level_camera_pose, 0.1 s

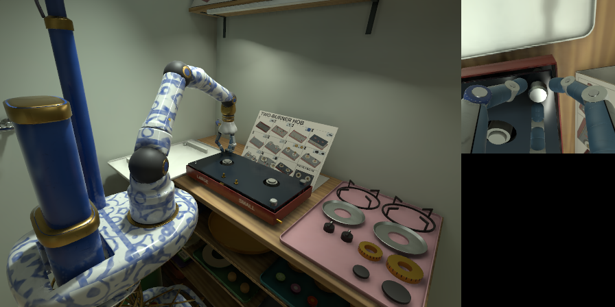R 2 437 1107, 1 100 1, 99 -1 12, 34, tips 0 -24 146, 21 12 146, -22 12 146. Base. Camera 527, 2 38 92, 100 -4 0
R500609527501600501599499512034t500500500i500500500m500500500 B500500500

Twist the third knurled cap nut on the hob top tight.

R500609527502600500585498553035i501501500m500501500
